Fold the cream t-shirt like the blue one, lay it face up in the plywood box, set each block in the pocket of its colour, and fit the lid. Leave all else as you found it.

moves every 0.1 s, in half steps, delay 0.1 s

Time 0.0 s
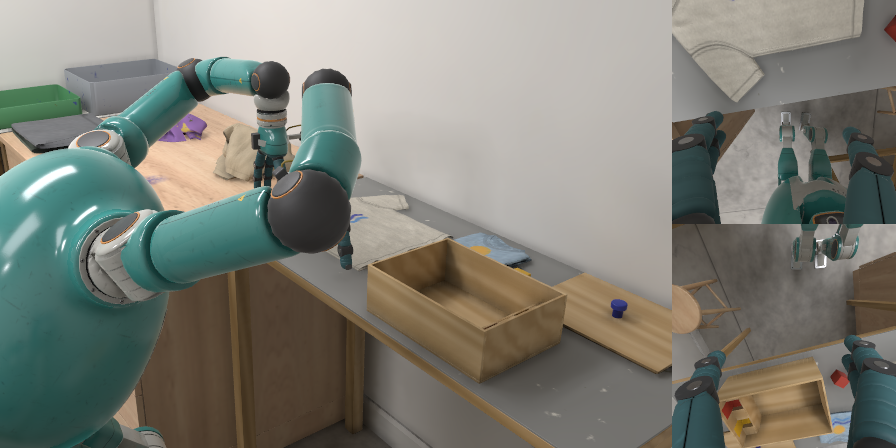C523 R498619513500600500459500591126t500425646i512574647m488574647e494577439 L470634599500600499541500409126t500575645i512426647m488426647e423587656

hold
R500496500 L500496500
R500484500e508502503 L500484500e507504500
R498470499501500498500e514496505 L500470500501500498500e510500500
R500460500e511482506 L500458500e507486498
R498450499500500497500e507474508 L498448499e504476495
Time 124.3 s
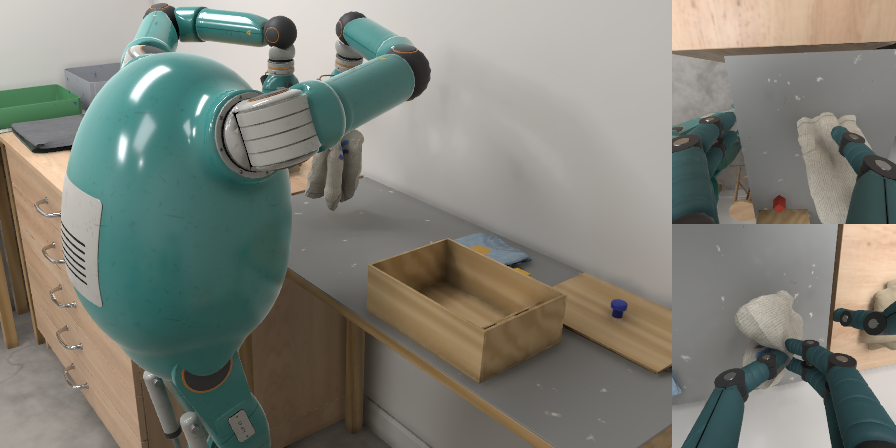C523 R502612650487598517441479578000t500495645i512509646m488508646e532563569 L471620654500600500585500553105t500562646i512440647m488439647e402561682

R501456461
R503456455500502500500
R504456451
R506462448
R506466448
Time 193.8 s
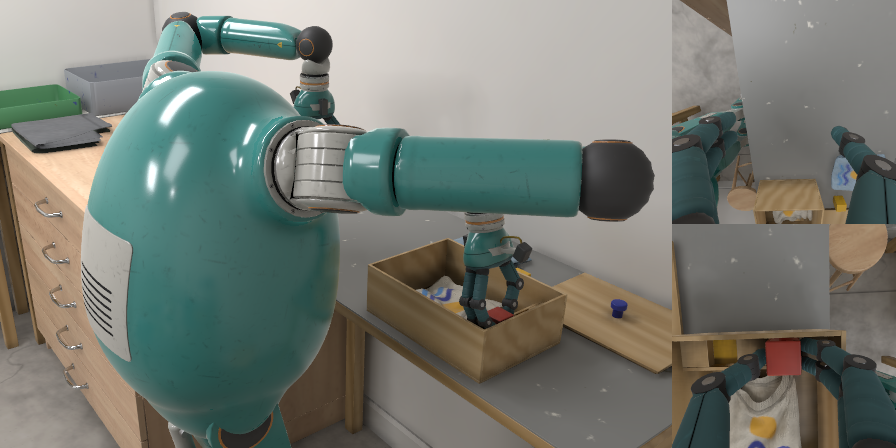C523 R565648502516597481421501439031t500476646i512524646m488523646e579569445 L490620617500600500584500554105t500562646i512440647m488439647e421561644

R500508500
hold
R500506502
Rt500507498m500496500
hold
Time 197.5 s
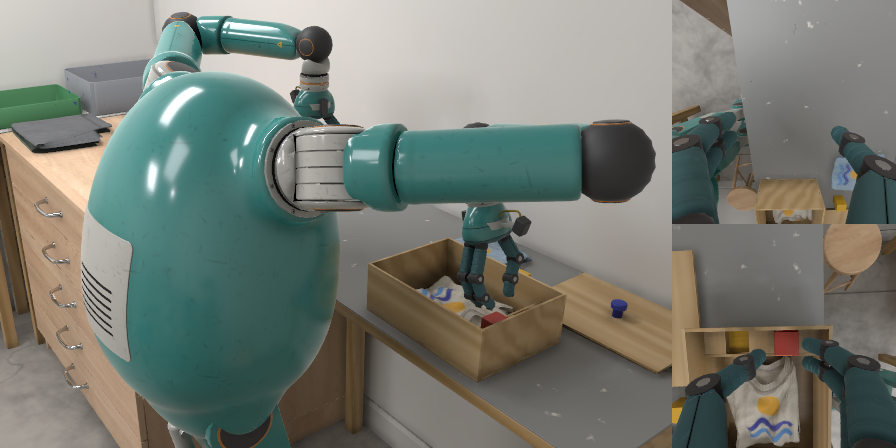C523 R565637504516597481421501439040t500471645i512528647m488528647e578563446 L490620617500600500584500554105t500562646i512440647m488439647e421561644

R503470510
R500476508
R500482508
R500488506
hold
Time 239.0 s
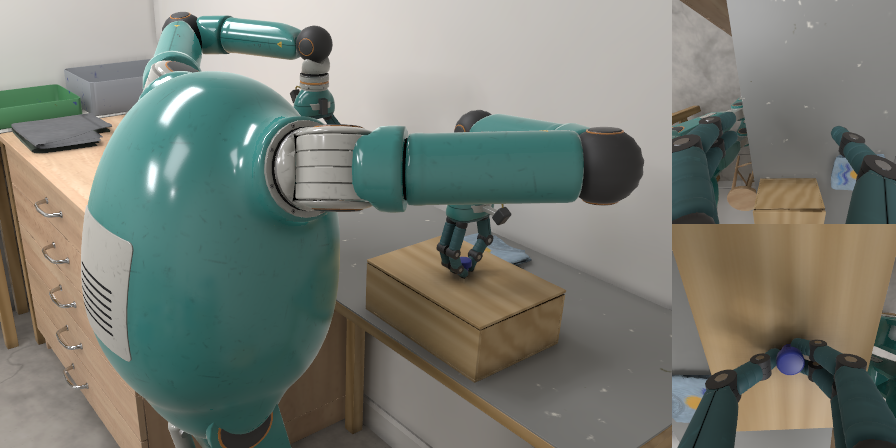C523 R557639532499600500419499441009t500489644i512516646m488515646e582570461 L490620617500600500584500554105t500562646i512440647m488439647e421561644

hold
hold
R498500502
R500502502
R500504500
R500506500
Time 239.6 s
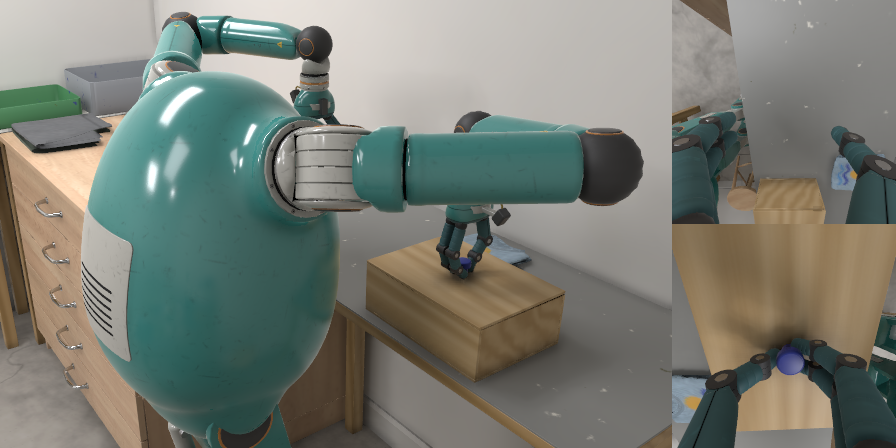C523 R557640532499600500419499441009t500489644i512516646m488515646e582570461 L490620617500600500584500554105t500562646i512440647m488439647e421561644

R500508500
hold
R500506498
R500502498
hold
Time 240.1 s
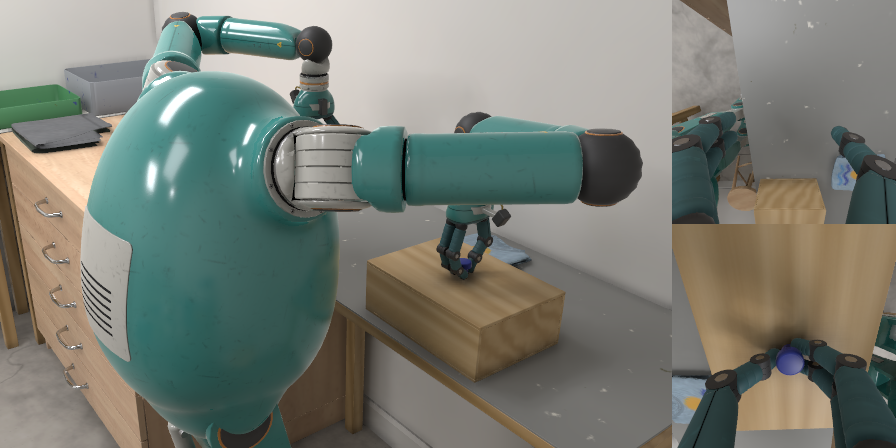C523 R557640532499600500419499441009t500489644i512516646m488515646e582570461 L490620617500600500584500554105t500562646i512440647m488439647e421561644

hold
Rt500509496i500492497m500492497
Rt500503499i500497499m500497499
Rt500499500i500501500m500501500
Rt500498500i500502500m500502500
Rt500496500i500504500m500504500
Rt500495500i500505500m500505500
Rt500483501i500514501m500514501
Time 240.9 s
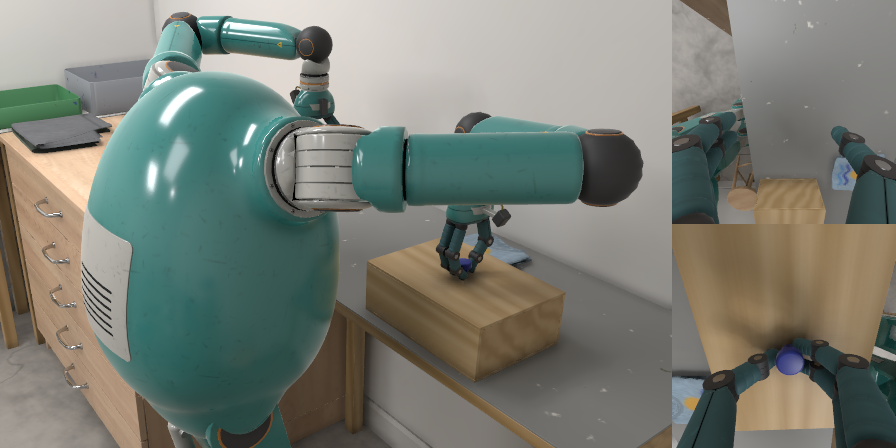C523 R557640532499600500419499441015t500486644i512518646m488518646e582570461 L490620617500600500584500554105t500562646i512440647m488439647e421561644

Rt500473500i500523500m500523500
Rt500472500i500525500m500525500
Rt500477499i500521499m500521499
Rt500495500i500514499m500514499
Rt500505501
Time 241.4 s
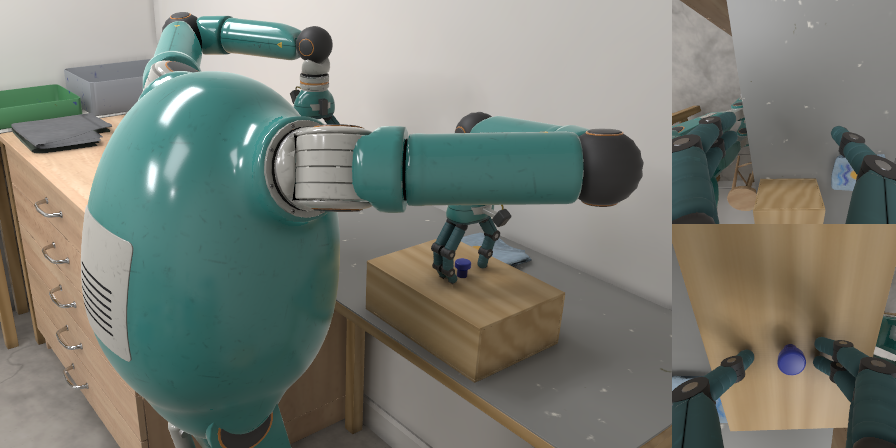C523 R557640532499600500419499441072t500455644i512545645m488544645e582570461 L490620617500600500584500554105t500562646i512440647m488439647e421561644

Rt500509501i500503500m500503500
Rt500503501i500499501m500499501
Rt500505500i500488501m500489501
Rt500506499i500493501m500493501
Rt500512498i500490500m500490500
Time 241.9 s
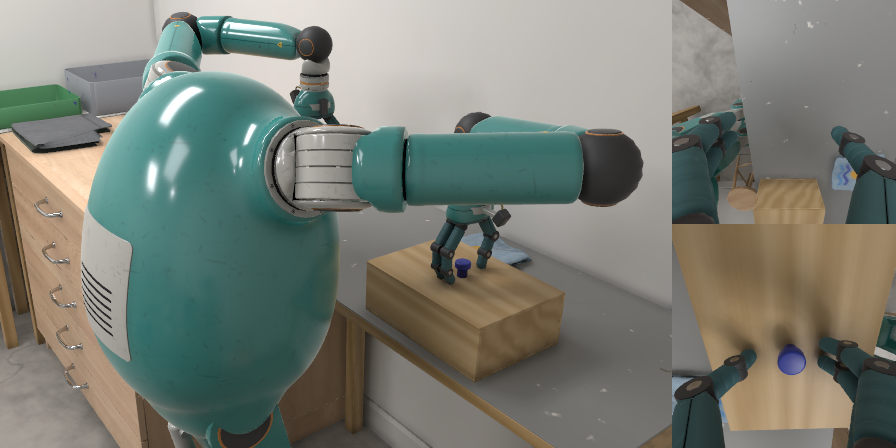C523 R557640532499600500419499441062t500463645i512542646m488542646e582570461 L490620617500600500584500554105t500562646i512440647m488439647e421561644

Rt500517496i500487499m500487499
Rt500515497i500487499m500487499
Rt500509498i500488499m500488499
Rt500488503i500501501m500502501
R500500502m500505502
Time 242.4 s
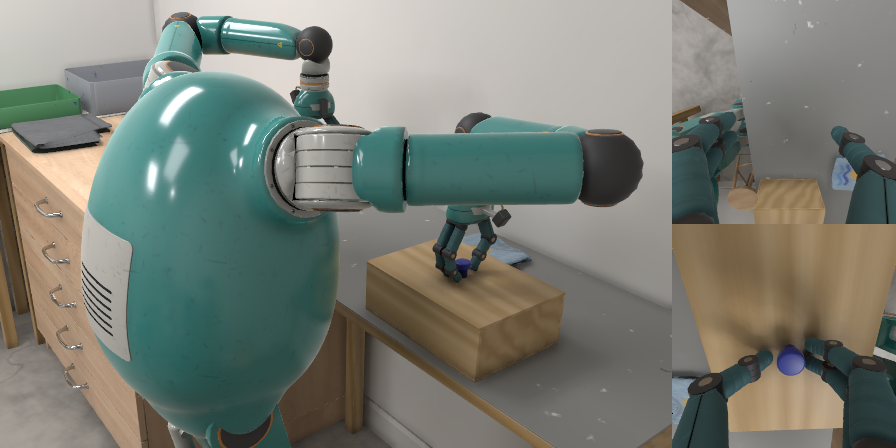C523 R557640532499600500419499441034t500478642i512529645m488529645e582570461 L490620617500600500584500554105t500562646i512440647m488439647e421561644

Ri500507502m500508502
R498500500i500506502
R498500498m500506501
R500498498i500504501m500505501
hold
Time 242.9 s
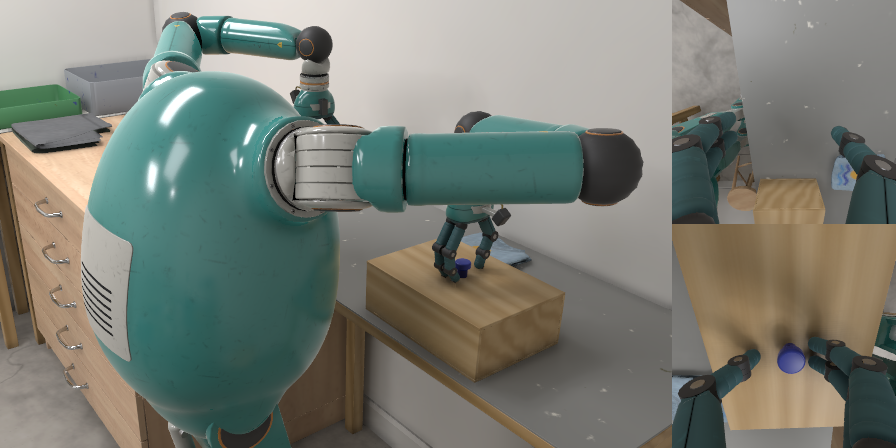C523 R557640532498600500419499441054t500465645i512535647m488537647e582570461 L490620617500600500584500554105t500562646i512440647m488439647e421561644

Ri500502500m500499500
R500498500i500499499m500497499
Ri500498499
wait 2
Ri500499500
R500498500t500495500i500504500m500504500
R500488500t500487500i500512500m500512500
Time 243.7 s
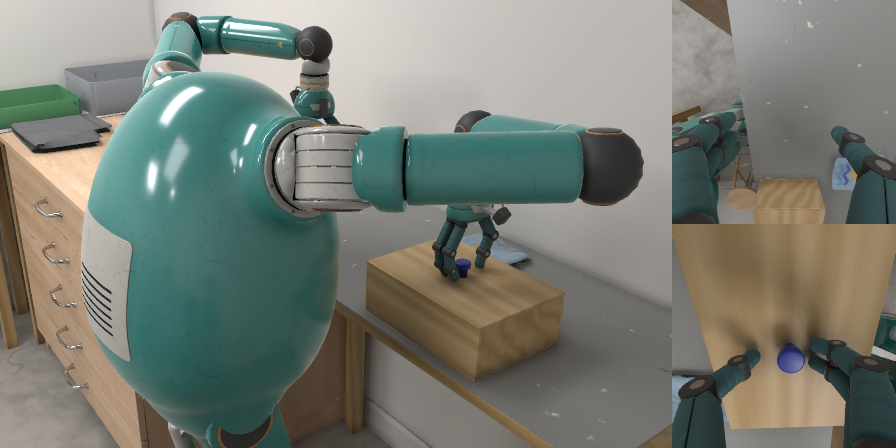C523 R557639532499600500419499441054t500464645i512535647m488535647e582570461 L490620617500600500584500554105t500562646i512440647m488439647e421561644

R500474500t500479500i500520500m500520500
R500464500t500476500i500526500m500526500
R500462500t500478500i500523500m500523500
R498460498i500515499e498472496
R500458498t500492499
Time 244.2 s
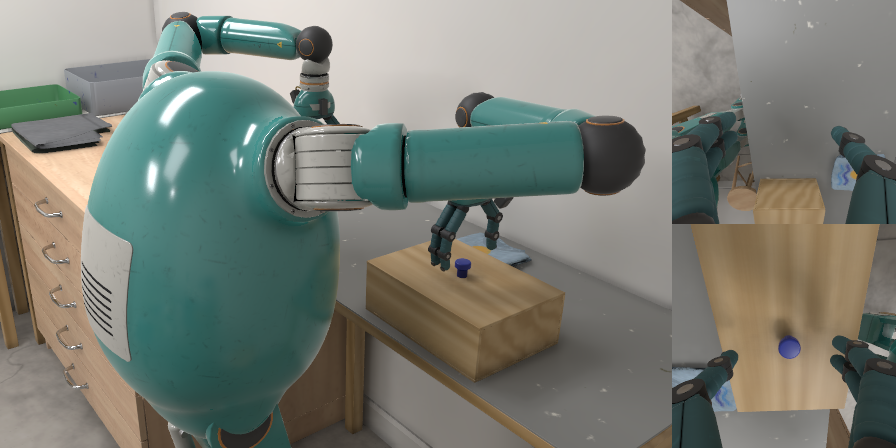C523 R557630532499600500419499441114t500434646i512565647m488565647e582564460 L490620617500600500584500554105t500562646i512440647m488439647e421561644

R506456494t500497500
R509456487t500498500
R517456477t500499500
R522458467
R528462460
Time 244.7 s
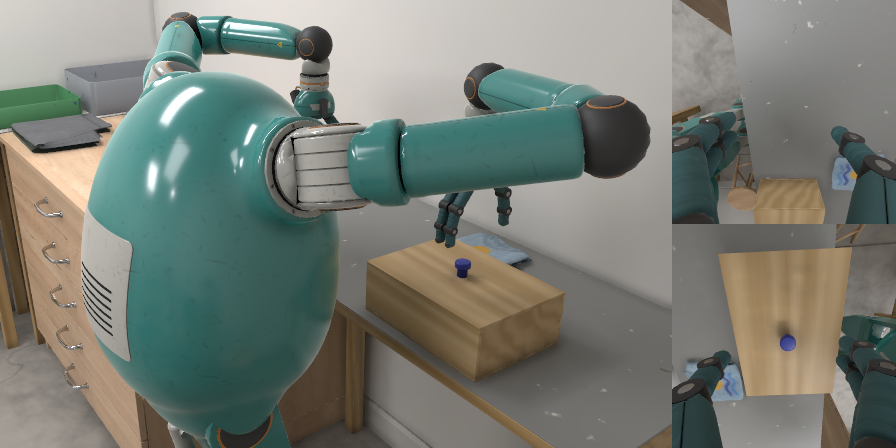C523 R560619528499600500419499441119t500431645i512567646m488567647e580559456 L490620617500600500584500554105t500562646i512440647m488439647e421561644

R528466458
R528472458
R528476460
R530480460
R530482460
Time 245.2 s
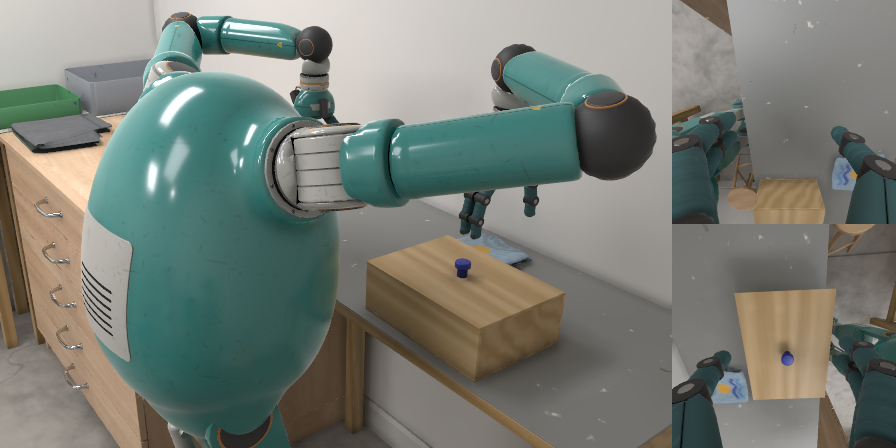C523 R569610515499600501419499441119t500431645i512568646m488567647e574554440 L490620617500600500584500554105t500562646i512440647m488439647e421561644

R528484458
R528486458
R530488460
R528490462
R526494464
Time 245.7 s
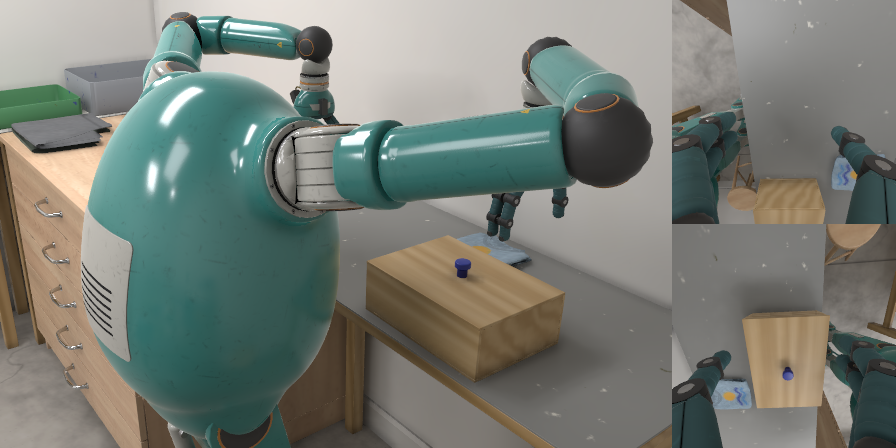C523 R576606505499600501419499441119t500431645i512568646m488567647e570553431 L490620617500600500584500554105t500562646i512440647m488439647e421561644

R524496467
R522498469500500502500
R518498473
R511500485
hold
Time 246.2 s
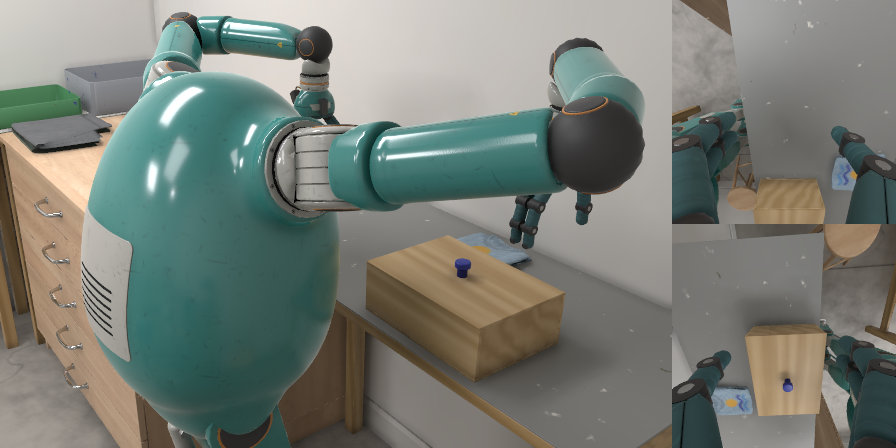C523 R582605497498600501419499441119t500431645i512568646m488567647e565552424 L490620617500600500584500554105t500562646i512440647m488439647e421561644

R500500500
hold
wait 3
R500498500
hold
hold
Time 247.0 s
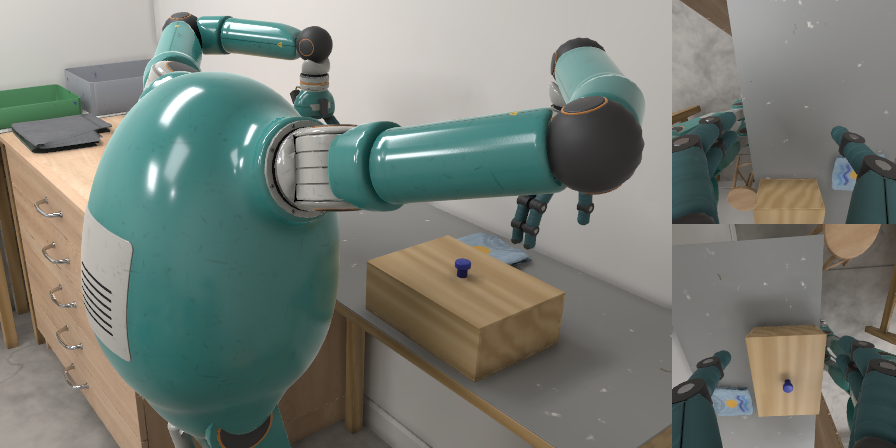C523 R582605497498600501419499441119t500431645i512568646m488567647e564552423 L490620617500600500584500554105t500562646i512440647m488439647e421561644

hold
hold
hold
hold
hold
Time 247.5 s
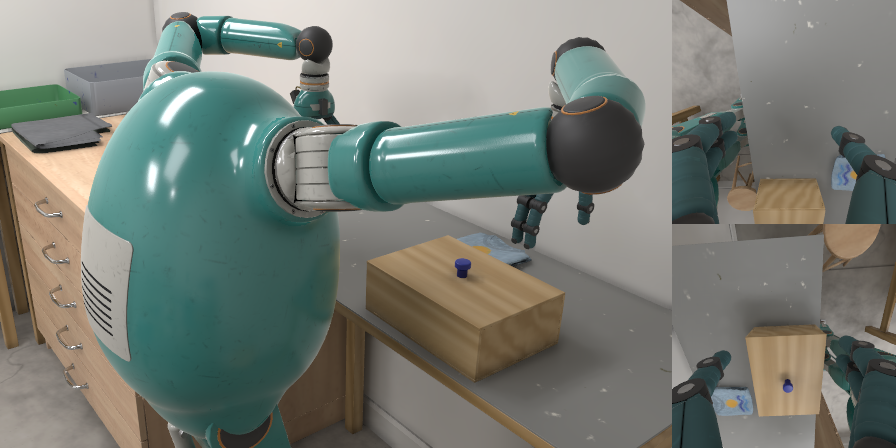C523 R582605497498600501419499441119t500431645i512568646m488567647e564552423 L490620617500600500584500554105t500562646i512440647m488439647e421561644

hold
hold
hold
hold
hold
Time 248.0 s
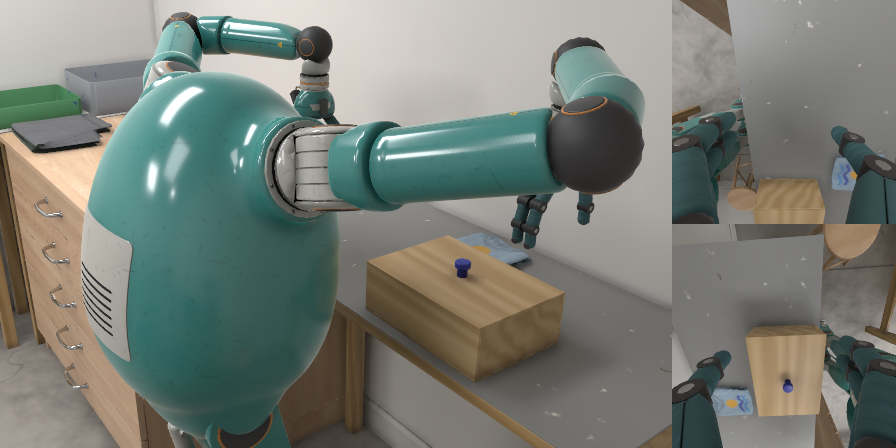C523 R582605497498600501419499441119t500431645i512568646m488567647e564552423 L490620617500600500584500554105t500562646i512440647m488439647e421561644

done
